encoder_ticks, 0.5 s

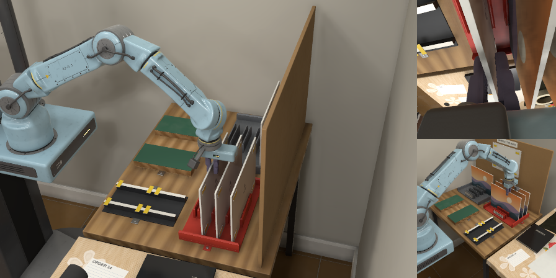R joints -7 55 -16 72 -1 64 -119, 696 -10 196, 0 0 -100, 100 1 0, 10. Torso joints 581. Base. Camera 1090 -1111 1181, -27 75 -60, 95 31 -4
1963,2676,1865,2867,2035,2780,690,10,581,0,0,2048

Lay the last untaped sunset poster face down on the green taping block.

1945,2649,1861,2841,2006,2831,701,20,581,0,0,2048
